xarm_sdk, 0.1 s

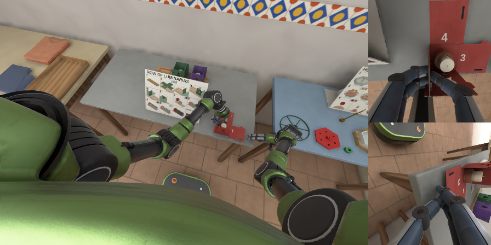R 528 -353 9, 7 71 -71, 7 70 71, 0, tips 0 26 140, 12 21 156, -12 25 157. L 547 -90 99, 0 -5 -100, -14 -99 5, 0, tips 0 6 142, 12 -8 145, -12 -5 144. Base. Camera 92 15 908, 43 12 -90, 27 -96 0
right.set_servo_cartesian([527.5, -352.8, 9.1, 134.9, 0.0, 174.3])
right.set_gripper_position(0)
right.move_thumb(0.0, 25.6, 139.6)
right.move_index(11.5, 20.9, 155.9)
right.move_middle(-11.5, 24.9, 157.3)
left.set_servo_cartesian([546.6, -89.5, 99.2, 177.0, -0.4, -8.2])
left.set_gripper_position(0)
left.move_thumb(0.0, 6.2, 142.4)
left.move_index(11.5, -7.9, 144.7)
left.move_middle(-11.5, -5.4, 144.1)
base.move(0.0, 0.0, 0.0)

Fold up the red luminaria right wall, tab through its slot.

right.set_servo_cartesian([528.1, -352.9, 8.8, 134.9, -0.1, 174.3])
right.move_thumb(0.0, 33.1, 133.8)
right.move_index(11.5, 16.1, 156.7)
right.move_middle(-11.5, 19.9, 155.3)
left.set_servo_cartesian([547.0, -81.8, 94.5, 173.3, -0.4, -8.1])
left.move_thumb(0.0, -12.4, 132.0)
left.move_index(11.5, 9.6, 135.6)
left.move_middle(-11.5, 13.3, 133.5)
base.move(-0.1, 0.0, 0.0)
